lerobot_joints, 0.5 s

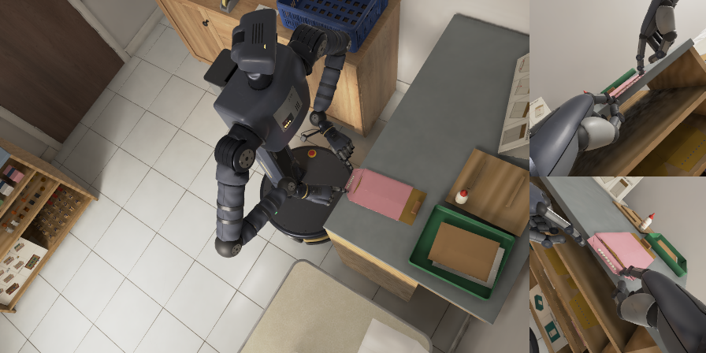R joints 15 52 -88 127 -29 -55 77, 270 -100 789, 13 9 -99, 87 47 16, 0, tips 33 78 94, 30 122 116, 5 40 64, -10 37 58, -22 38 55. L joints -6 41 -82 101 -93 -60 118, 252 78 756, 60 -25 -77, -71 28 -64, 0, tips 33 -78 95, 29 -109 122, 5 -40 64, -10 -38 59, -22 -38 55. Torso joints 771. Base. Camera 717 -478 2454, -40 18 -90, 81 53 -25
{"right_j1.pos": 14.6, "right_j2.pos": 52.0, "right_j3.pos": -87.7, "right_j4.pos": 126.7, "right_j5.pos": -29.1, "right_j6.pos": -55.1, "right_j7.pos": 76.6, "right_grip.pos": 0, "right_thumb_x.pos": 33.1, "right_thumb_y.pos": 78.3, "right_thumb_z.pos": 94.2, "right_index_x.pos": 29.9, "right_index_y.pos": 121.6, "right_index_z.pos": 115.5, "right_middle_x.pos": 5.2, "right_middle_y.pos": 39.8, "right_middle_z.pos": 64.1, "right_ring_x.pos": -9.9, "right_ring_y.pos": 37.2, "right_ring_z.pos": 58.5, "right_little_x.pos": -22.0, "right_little_y.pos": 37.5, "right_little_z.pos": 54.9, "left_j1.pos": -6.4, "left_j2.pos": 41.1, "left_j3.pos": -81.7, "left_j4.pos": 101.4, "left_j5.pos": -93.4, "left_j6.pos": -59.5, "left_j7.pos": 117.8, "left_grip.pos": 0, "left_thumb_x.pos": 33.1, "left_thumb_y.pos": -77.8, "left_thumb_z.pos": 94.7, "left_index_x.pos": 29.0, "left_index_y.pos": -109.4, "left_index_z.pos": 121.7, "left_middle_x.pos": 5.4, "left_middle_y.pos": -40.0, "left_middle_z.pos": 64.0, "left_ring_x.pos": -9.8, "left_ring_y.pos": -37.6, "left_ring_z.pos": 58.5, "left_little_x.pos": -22.1, "left_little_y.pos": -37.7, "left_little_z.pos": 54.6, "t1.pos": 770.9, "forward.pos": 0.0, "left.pos": 0.0, "turn_left.pos": 0.0}

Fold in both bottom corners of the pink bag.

{"right_j1.pos": 16.0, "right_j2.pos": 50.8, "right_j3.pos": -88.2, "right_j4.pos": 125.3, "right_j5.pos": -23.6, "right_j6.pos": -56.9, "right_j7.pos": 73.8, "right_grip.pos": 0, "right_thumb_x.pos": 33.1, "right_thumb_y.pos": 78.3, "right_thumb_z.pos": 94.4, "right_index_x.pos": 26.9, "right_index_y.pos": 88.7, "right_index_z.pos": 126.9, "right_middle_x.pos": 5.2, "right_middle_y.pos": 39.7, "right_middle_z.pos": 64.9, "right_ring_x.pos": -9.9, "right_ring_y.pos": 37.3, "right_ring_z.pos": 58.3, "right_little_x.pos": -21.3, "right_little_y.pos": 37.7, "right_little_z.pos": 54.6, "left_j1.pos": -6.4, "left_j2.pos": 44.1, "left_j3.pos": -77.7, "left_j4.pos": 113.6, "left_j5.pos": -75.9, "left_j6.pos": -54.1, "left_j7.pos": 100.9, "left_grip.pos": 0, "left_thumb_x.pos": 33.1, "left_thumb_y.pos": -77.8, "left_thumb_z.pos": 94.7, "left_index_x.pos": 29.1, "left_index_y.pos": -109.4, "left_index_z.pos": 121.7, "left_middle_x.pos": 5.4, "left_middle_y.pos": -40.1, "left_middle_z.pos": 63.9, "left_ring_x.pos": -9.9, "left_ring_y.pos": -37.7, "left_ring_z.pos": 58.5, "left_little_x.pos": -21.8, "left_little_y.pos": -37.9, "left_little_z.pos": 54.8, "t1.pos": 769.9, "forward.pos": -0.1, "left.pos": 0.0, "turn_left.pos": 0.0}
